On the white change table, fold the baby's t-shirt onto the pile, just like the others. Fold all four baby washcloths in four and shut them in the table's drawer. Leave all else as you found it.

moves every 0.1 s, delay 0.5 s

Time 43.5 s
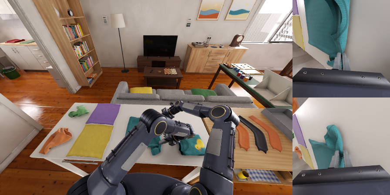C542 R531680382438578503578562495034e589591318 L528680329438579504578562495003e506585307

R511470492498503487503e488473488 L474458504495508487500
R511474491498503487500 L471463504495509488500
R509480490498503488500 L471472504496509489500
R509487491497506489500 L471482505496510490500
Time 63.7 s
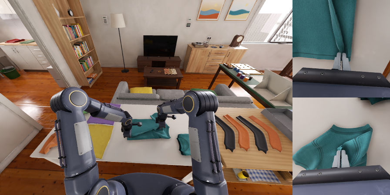C542 R529684360500600500500500400002e547565313 L468685344500600500499500400003e431563315

R498486495 L500495498
R498480492 L500493496
R498478489499500500500 L500492495
R498479487 L501493494
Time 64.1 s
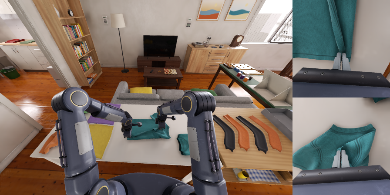C542 R529685360500600501500501400002e547565314 L468685344500600500499500400003e431563315

R498481485 L501494494
R500482482 L500494493
R500483479 L500495491
R501485476 L501496491
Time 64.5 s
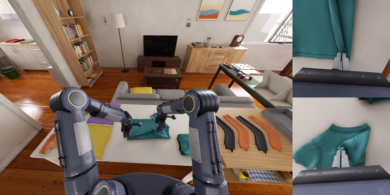C542 R528678358500600501500501400002e548560309 L468683343500600500499500400003e430561313

R501488475 L501497491
R501493475e506490486 L500498490
R500498475e505493488 L500499490
R500502473e502494490 L500500490
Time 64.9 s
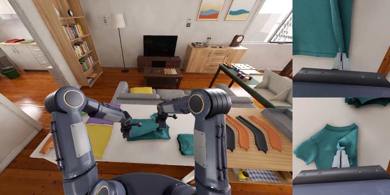C542 R528669350500600500499500400002e549553301 L468680340500600500499500400003e430559311

R500505473 L500501491
R501507474 L500503491
R501509475 L501504491
R501512476 L501504491
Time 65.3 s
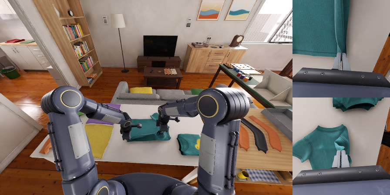C542 R528666340500600500500500400002e551547294 L468680336500600500499500400003e430557309

R500515477 L500504492
R500518479 L500506493
R500518484 L500506494
R501506494 L500501498
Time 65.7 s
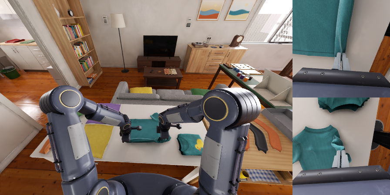C542 R528669330500600500499500400002e551545291 L468681333500600500499500400003e431557309

R500492504 L500496501
R500483512 L500493504
R500481517 L500493507
R500484521 L501494508
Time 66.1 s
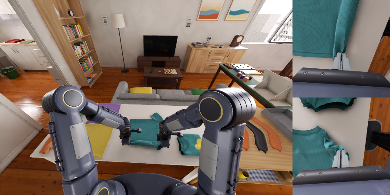C542 R528676321500600500499500400002e546547293 L468683330500600500499500400003e433557310

R500488523 L500495508
R500492525 L500496509
R500496525 L500498508
R500500524 L500500507
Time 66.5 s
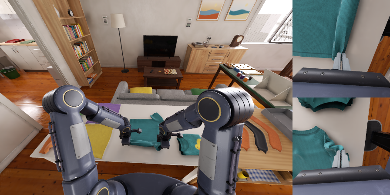C542 R528672324500600500500500400002e549545291 L468682331500600500499500400003e432557309

R500505524 L500502507
R500509524e500514519 L500503506
R500513522 L500504505
R500515519 L500504504
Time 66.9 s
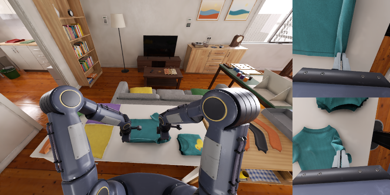C542 R528668336500600500499500400002e551547294 L468680335500600500499500400003e430557309

R500515516 L500504504
R500518513 L500504503
R500521511 L500505502
R500519508 L501504501
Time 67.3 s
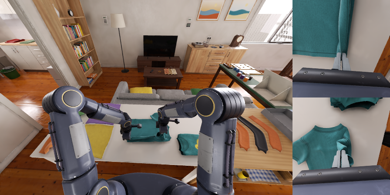C542 R528671345500600499499499400002e550553302 L468681338500600500499500400003e431559311

R500515505 L501503500
R501507502
R501502500 L500500499
hold
